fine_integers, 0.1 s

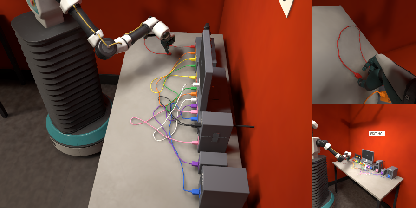R 476 -430 41, 17 -17 -97, 70 71 0, 16, tips 15 25 124, 15 69 125, 6 43 74, -10 41 65, -22 39 58. Base. Camera -478 -1488 1089, 43 53 -73, 77 -63 0
47553,-43042,4086,11015,27018,-1368,1632,1490,2483,12416,1536,6903,12514,618,4327,7377,-1026,4098,6471,-2161,3881,5845,0,0,0

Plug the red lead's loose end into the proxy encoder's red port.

47556,-42943,4534,14246,26233,-1276,1605,1527,2484,12414,1524,6912,12507,612,4344,7407,-1029,4100,6481,-2146,3897,5908,-7,-3,-1
